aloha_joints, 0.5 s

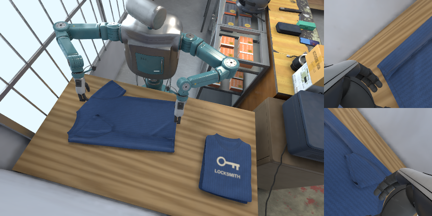R joints 119 76 -104 121 76 -68 42, 482 -331 145, -14 -2 -99, 98 10 -14, 44, tips 15 17 124, 21 77 126, 4 76 125. L joints 109 58 -99 122 59 -75 76, 515 241 120, -6 -1 -100, -99 -11 6, 44, tips 15 -17 124, 21 -76 126, 4 -76 125. Torso joints 227. Base. Camera 991 195 1045, -49 -5 -87, -17 98 4
[1.894, 1.019, -1.729, 2.137, 1.031, -1.314, 1.321, 0.46, 0.015, -0.017, 0.124, 0.021, -0.076, 0.126, 0.004, -0.076, 0.125, 2.083, 1.323, -1.821, 2.104, 1.331, -1.194, 0.727, 0.46, 0.015, 0.017, 0.124, 0.021, 0.077, 0.126, 0.004, 0.076, 0.125, 0.227, 0.000, 0.000, 0.000]

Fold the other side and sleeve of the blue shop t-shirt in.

[1.868, 1.067, -1.737, 2.258, 0.999, -1.357, 1.398, 0.46, 0.015, -0.017, 0.124, 0.021, -0.077, 0.125, 0.004, -0.077, 0.125, 2.112, 1.364, -1.866, 2.289, 1.326, -1.252, 0.843, 0.46, 0.015, 0.017, 0.124, 0.021, 0.077, 0.125, 0.004, 0.076, 0.125, 0.228, 0.000, 0.000, 0.000]
